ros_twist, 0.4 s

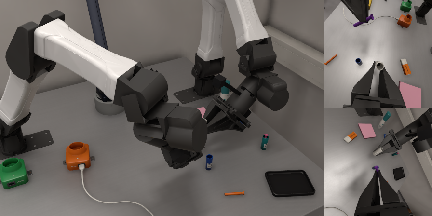R 354 58 990, -23 67 -70, 31 73 60, 5. L 306 133 929, 3 -73 -68, -100 -2 -1, 15. Camera 882 -270 1495, -72 37 -58, 45 89 -1

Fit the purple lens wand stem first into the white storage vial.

right_twist: {linear: {x: -0.035, y: 0.003, z: 0.050}, angular: {x: -0.03, y: 0.92, z: -0.54}}
right_gripper: {position: 0.002}
left_twist: {linear: {x: -0.003, y: -0.054, z: 0.010}, angular: {x: -0.11, y: 0.00, z: -0.06}}
left_gripper: {position: 0.013}
